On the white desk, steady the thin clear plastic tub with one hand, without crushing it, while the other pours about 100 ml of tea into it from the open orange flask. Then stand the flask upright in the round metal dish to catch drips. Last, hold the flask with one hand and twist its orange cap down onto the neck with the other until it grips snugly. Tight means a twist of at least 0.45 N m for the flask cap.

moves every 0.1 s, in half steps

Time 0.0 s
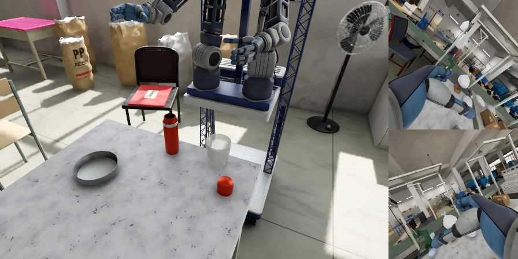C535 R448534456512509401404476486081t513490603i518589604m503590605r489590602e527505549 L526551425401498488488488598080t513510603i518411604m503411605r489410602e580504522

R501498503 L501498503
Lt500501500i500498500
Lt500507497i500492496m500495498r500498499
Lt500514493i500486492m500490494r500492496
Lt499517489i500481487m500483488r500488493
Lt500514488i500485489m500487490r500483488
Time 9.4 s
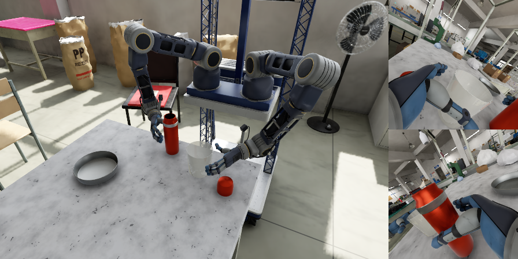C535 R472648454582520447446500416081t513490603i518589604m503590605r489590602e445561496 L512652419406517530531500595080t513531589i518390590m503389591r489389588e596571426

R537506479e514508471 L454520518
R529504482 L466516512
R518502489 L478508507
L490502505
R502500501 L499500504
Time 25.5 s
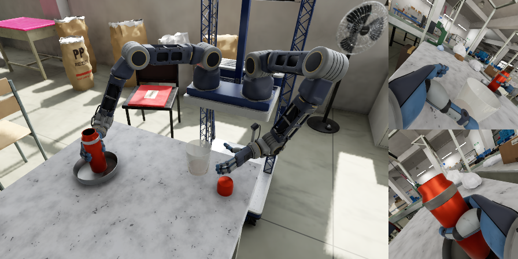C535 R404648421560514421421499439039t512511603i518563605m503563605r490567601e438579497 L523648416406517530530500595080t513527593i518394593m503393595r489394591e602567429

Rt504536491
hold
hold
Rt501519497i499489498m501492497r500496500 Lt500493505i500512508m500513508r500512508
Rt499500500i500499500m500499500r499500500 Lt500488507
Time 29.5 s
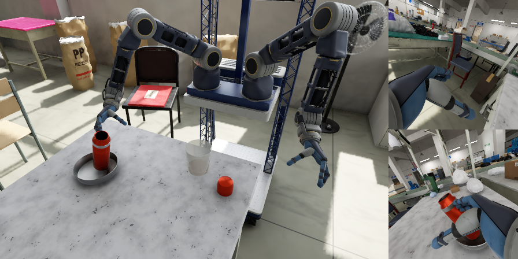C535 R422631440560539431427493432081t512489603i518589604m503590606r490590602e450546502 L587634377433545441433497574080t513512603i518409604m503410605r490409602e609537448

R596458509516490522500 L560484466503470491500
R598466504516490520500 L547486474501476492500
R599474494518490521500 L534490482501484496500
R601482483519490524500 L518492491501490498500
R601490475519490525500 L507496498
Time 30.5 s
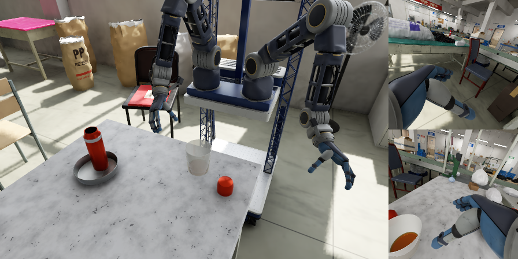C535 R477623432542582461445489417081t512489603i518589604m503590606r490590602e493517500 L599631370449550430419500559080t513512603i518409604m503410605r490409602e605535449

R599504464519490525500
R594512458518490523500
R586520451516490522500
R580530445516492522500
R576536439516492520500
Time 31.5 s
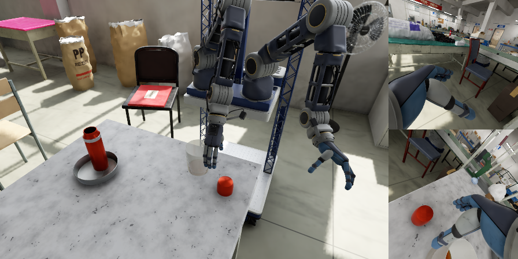C535 R521641402508600495462499407081t512489603i518589604m503590606r490590602e538532479 L599631370449550430419500559080t513512603i518409604m503410605r490409602e605535449

R544546462508494513500
R527542475506496508500
R514532490
R504518499499500502500 L499496502
hold
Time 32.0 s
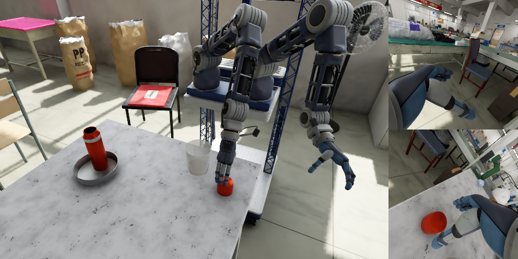C535 R528651396500600500465500406081t512489603i518589604m503590606r490590602e548543473 L599631370449550430419500559080t513512603i518409604m503410605r490409602e605535449

hold
R499498502
hold
hold
hold
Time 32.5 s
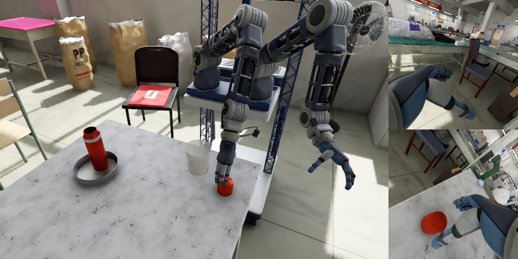C535 R528651396500600500465500406081t512489603i518589604m503590606r490590602e549543473 L599631370449550430419500559080t513512603i518409604m503410605r490409602e605535449

hold
hold
R499504502t501503501i500495502m501499500r500496500 L499498504
R499512502t501512503i500490503m501496500
R500522500t500504501i500495502m500498500 L499498502
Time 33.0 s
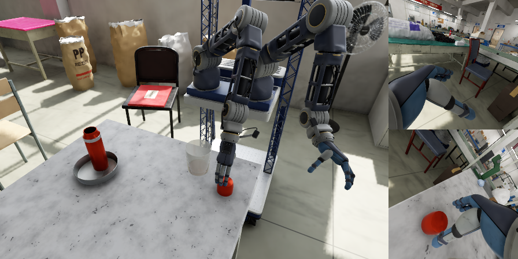C535 R528652396500600500465500406081t513493604i518584606m504589606r490587602e549544473 L599631370449550430419500559080t513512603i518409604m503410605r490409602e605535449

R500532500i500501500m500497500
R499540502
R499544502
R499542502t500499500
R500536500
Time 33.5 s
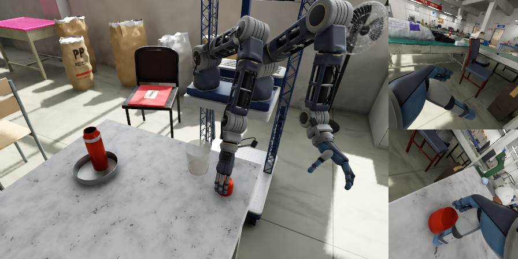C535 R528664396500600500465500406080t512493604i518585606m503586606r490586602e550552468 L599631370449550430419500559080t513512603i518409604m503410605r490409602e605535449

R499526502
R501516503
R501506503
hold
R499498502
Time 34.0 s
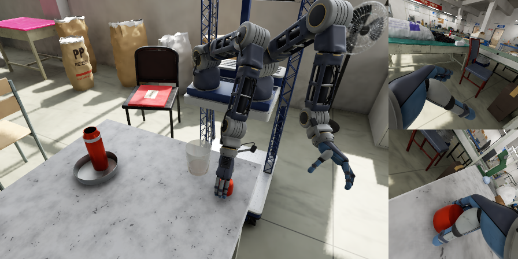C535 R528668396500600500465500406080t512493604i518585606m503586606r490586602e551556466 L599631370449550430419500559080t513512603i518409604m503410605r490409602e605535449

hold
Rt500505500i500497500m500496500r500494500
hold
Rt500505500i500497500m500496500r500494500
Rt500504500i500497500m500496500r500494500
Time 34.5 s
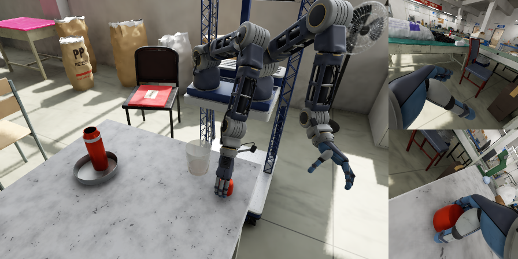C535 R528668396500600500465500406070t513499605i518581606m503582606r490579602e551556466 L599631370449550430419500559080t513512603i518409604m503410605r490409602e605535449

Rt500505500i500497500m500496500r500494500
Ri500497500m500495500r500494500
Rt500504500i500497500m500495500r500494500
Rt500504500i500497500m500495500r500495500
Rt500504500m500495500r500495500
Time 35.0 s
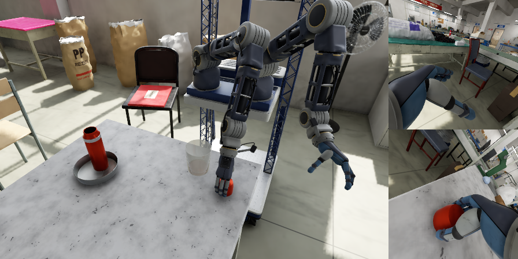C535 R528668396500600500465500406059t513504605i518577606m504575606r490571602e551556466 L599631370449550430419500559080t513512603i518409604m503410605r490409602e605535449

Rt500504500i500497500m500495500r500495500
Rt500499500m500500499r500495500
Rt500499500i500497500m500501500r500495500
Ri500497500m500501500r500501500
hold
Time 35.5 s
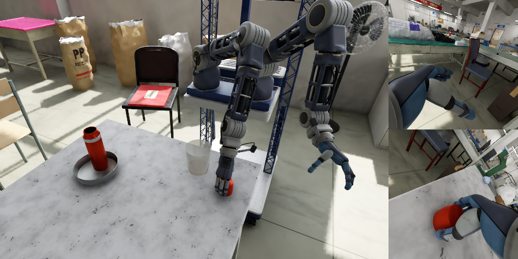C535 R528668396500600500465500406058t513503605i518573606m503574605r490566602e551556466 L599631370449550430419500559080t513512603i518409604m503410605r490409602e605535449

Ri500497500
hold
Ri500497500
Rt500515499i500494499m500496499r500499500
Rt502530496i500486498m500491499r500497500
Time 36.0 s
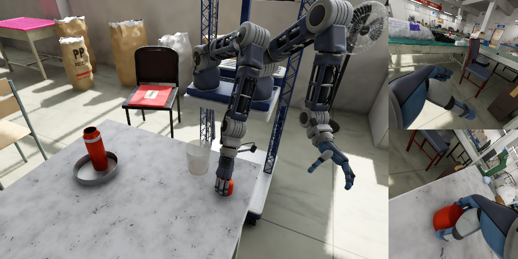C535 R528668396500600500465500406055t513505604i518570606m504573605r490568602e551556466 L599631370449550430419500559080t513512603i518409604m503410605r490409602e605535449

Rt503541490i499479496m500488498r500495500
Ri499478496r500496500
Rt503540488i499475495m500486498r500494499
hold
hold
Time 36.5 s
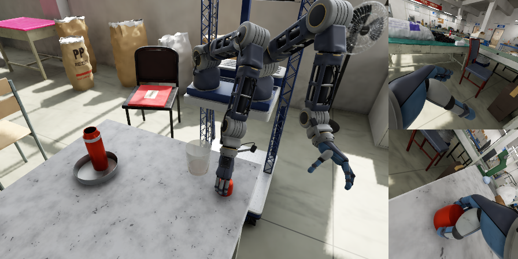C535 R528668396500600500465500406050t514508605i517570605m502572605r489567602e551556466 L599631370449550430419500559080t513512603i518409604m503410605r490409602e605535449

Rm501486497r501494499
R499496502
R499488502
R499476502
R501462503
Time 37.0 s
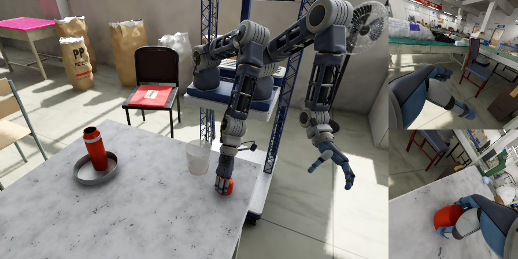C535 R528666396500600500465500406050t514508605i517570605m502572605r490566602e551554467 L599631370449550430419500559080t513512603i518409604m503410605r490409602e605535449

R501452503
R499456502
R497470501t501540488
R499484502
hold
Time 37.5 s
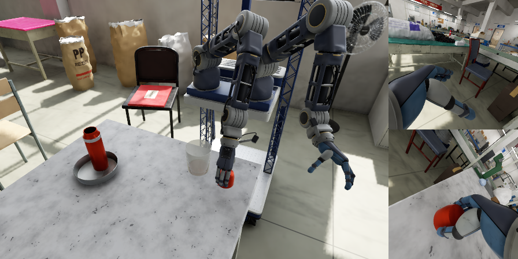C535 R528657396500600500465500406050t514508605i517570605m502572605r490566602e549547471 L599631370449550430419500559080t513512603i518409604m503410605r490409602e605535449

hold
hold
R487486500500498500500 L487492500500504500500
R473474497500496500500 L473488499500508500500
R451466494500494500500t500540488m502486498 L450488498499512502500
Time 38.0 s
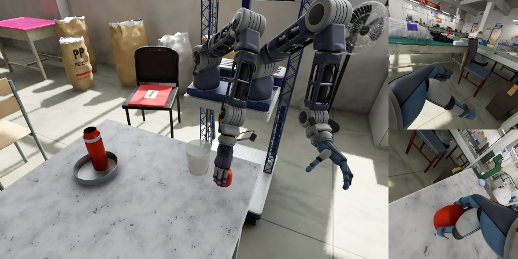C535 R525654395500600500466500406050t514508605i517570605m502572605r490566602e546545471 L596630370447550432421500561080t513512603i518409604m503410605r490409602e604534449

R434464490500490500500 L429492497501516504500
R417460489501486498500 L411494493501522504500
R407458488501486498500 L401494492498526506500
R401458486500486500500 L397496493498526506500
R403460486500484500500 L397496493498526506500
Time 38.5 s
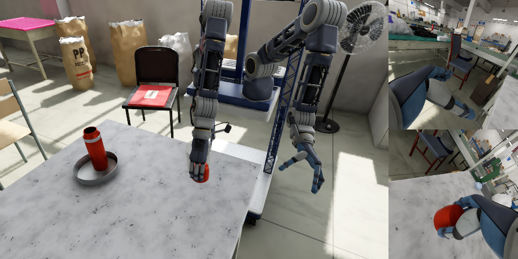C535 R502644391500600501478501403050t512508605i518570605m504572605r490567602e516537471 L571629368432547444435497576080t513512603i518409604m503410605r490409602e598535446

R403458493500484500500 L397496493498526506500
R403460501501484498500 L399496493500526506500
R402460509501484498500 L398498497500526506500
R402460515500486500500e370510553 L398498501500526506500
R406462523500486500500e379516558 L400498508500526506500
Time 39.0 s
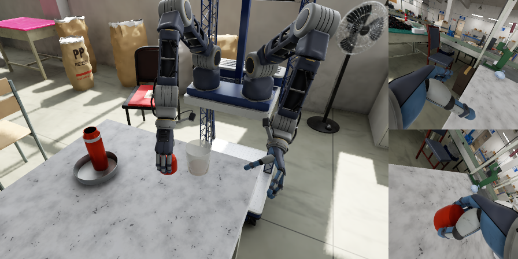C535 R476634392500600502493502400050t512508605i518570605m504572605r490567602e480536481 L542629367417542463457494590080t513512603i518409604m503410605r490409602e592539441

R404464527499484497500e388524561 L400498515498528506500
R406464527499484497500e399530561 L401500519498528506500
R406464527501484498500 L399500523498528506500
R406466527500484500500t503539488 L399500523500526506500
R408468530500484500500 L399502523500526506500
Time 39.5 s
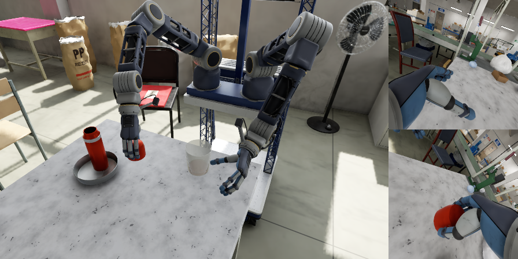C535 R449624398500600501508501400050t512508605i518570605m504572605r490567602e454544497 L513629372408537485482493598080t513512603i518409604m503410605r490409602e586545435

R410468535501484498500 L401502524498528506500
R414470541501484498500 L401502524498528506500
R418472548500484500500 L399502523500528506500e463538479
R422474556500484500500 L399504523500526506500
R424476563500486500500 L401504525500526506500
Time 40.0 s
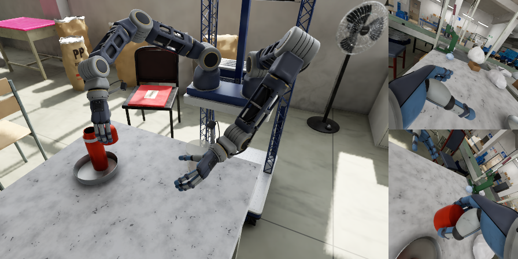C535 R425617410501600502524502403050t512508604i518570605m504572605r490567602e442553510 L485630379406532510508494599080t513512603i518409604m503410605r490409602e576555429

R426476563500486500500 L404504529500526506500
R428482562502486501500 L406504536498526506500
R429488558502486501500 L406504542498526506500
R443496550500488500500t504540488m500486497 L408506547500526506500
R457502538500492500500 L411506552500526506500
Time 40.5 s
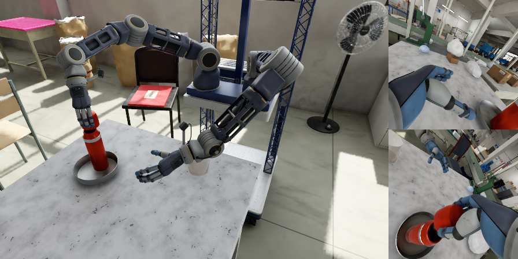C535 R406613426500600502536502407050t512508604i518570605m504572605r490567602e436559517 L458632390410527534534495594080t513512603i518409604m503410605r490409602e566569425

R475512523500496500500 L412506553498526506500e444544498
R490518511500498500500 L411506552498526506500
R499516504 L410508554500526506500
R501508503 L412510553500524506500
R502504501 L414516553499522504500
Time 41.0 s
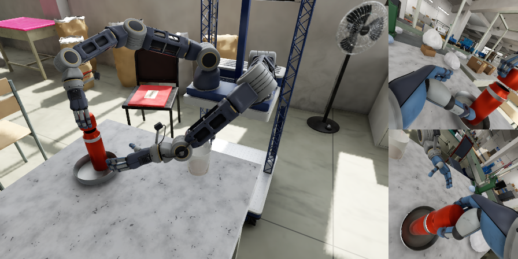C535 R402617429500600502538502407050t513508605i518570605m503572605r490567602e434563518 L433634404419522555556498583080t513512603i518409604m503410605r490409602e548581426

L419522551499520504500
L433522547499514504500
R501496503 L449522540499508502500
L466516526
L482512517
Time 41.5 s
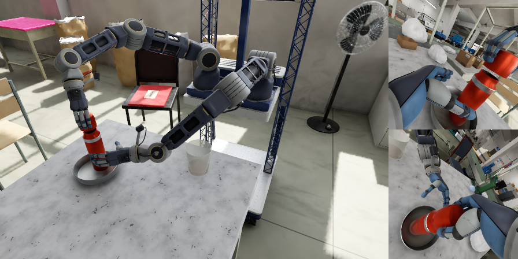C535 R402617429500600502538502407050t513508605i518570605m503572605r490567602e434563518 L416641416426521564565500576080t513512603i518409604m503410605r490409602e531590433

hold
hold
L502498501
hold
hold
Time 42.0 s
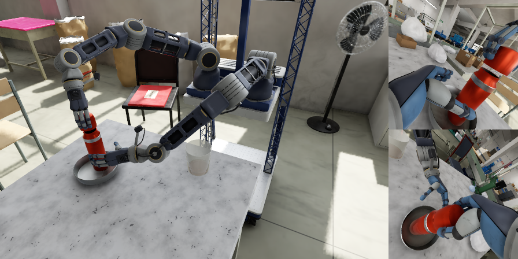C535 R402617429500600502538502407050t513508605i518570605m503572605r490567602e434563518 L415642417426521564565500576080t513512603i518409604m503410605r490409602e530591433

hold
R504496501 L504496501
R504496499
hold
L502498501
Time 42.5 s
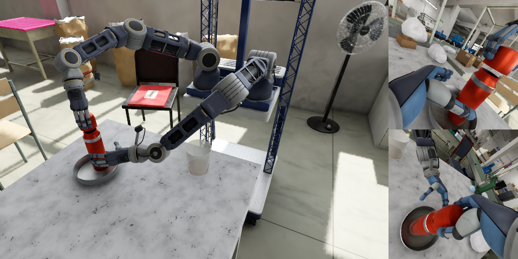C535 R402617429500600502538502407050t513508605i518570605m503572605r490567602e434563518 L415642417426521564565500576080t513512603i518409604m503410605r490409602e531591433

hold
hold
L495502509t500496501i500505501m500505500r500505501
L485510518
L473516529t500496501i500503501
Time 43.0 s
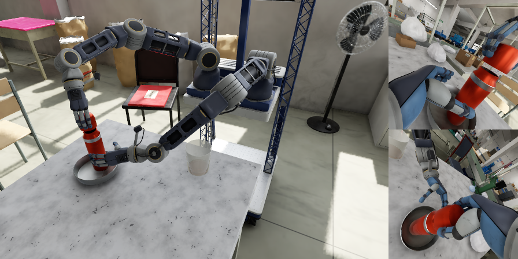C535 R402617429500600502538502407050t513508605i518570605m503572605r490567602e434563518 L414643418426521564565500576080t513509603i518414605m503413605r490412602e529592434

L463520536t500496501i500501501m500501500
L460516537t500499500
L462512538t500500501i500501500
L463508534e476524521
L466508531
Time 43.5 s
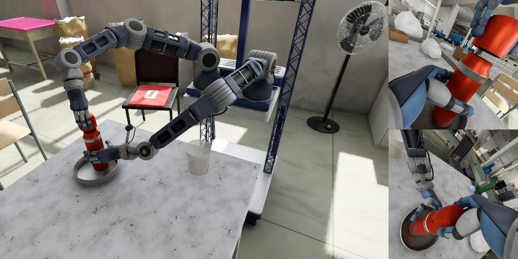C535 R402617429500600502538502407050t513508605i518570605m503572605r490567602e434563518 L403647428426521564565500576079t513507604i518417606m503414605r490414602e521599440

L475506523
L486500516
R504498501 L495500509i500496499
hold
Li500496498
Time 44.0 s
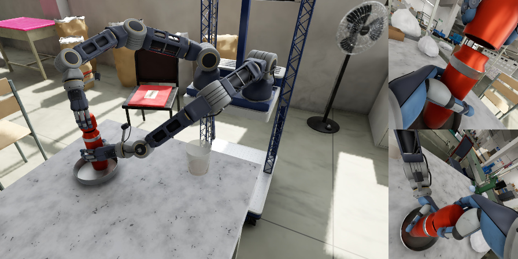C535 R403617429500600502538502407050t513508605i518570605m503572605r490567602e435563518 L399649431426521564565500576080t513507604i518415606m503414605r490414602e518601442

hold
Lt500494500i500497499m500505500r500504500
Li500497499
Lt500495500i500498499m500505500r500504500
Lt500495500m500505500r500504500
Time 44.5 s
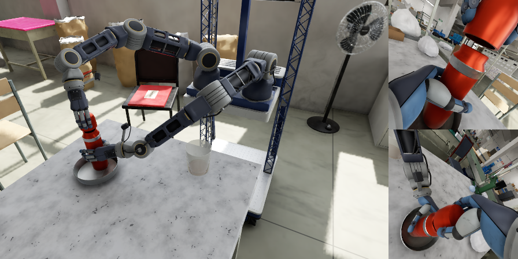C535 R402617429500600502538502407050t513508605i518570605m503572605r490567602e435563518 L399649431426521564565500576072t513501604i518414605m503419605r490417602e518601442

Lt499494500m500505500r500504500
Lt499494500m500505500r500504500
Lt500494500m500505500r500504500
Lt500495500m500505500r500504500
Lt500499500m500505500r500504500
